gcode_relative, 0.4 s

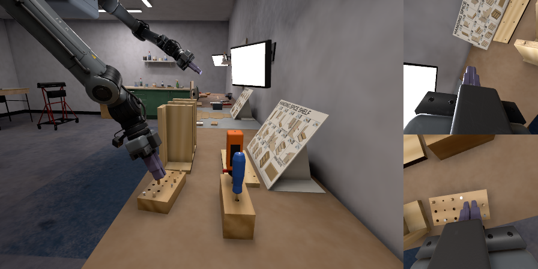R 401 -398 955, 42 -11 -90, -25 -97 0, 6. L 549 193 1254, 74 -34 -58, -64 -12 -76, 0. Base. Camera 480 -922 1227, 8 96 -28, 100 -8 2

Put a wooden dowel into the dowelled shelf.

T1 G91 G1 X7.5 Y24.6 Z90.0 A-0.5 B-4.0 C11.2 S0.0
T2 G91 G1 X0.0 Y0.0 Z0.0 A0.0 B0.0 C0.0 S0.3
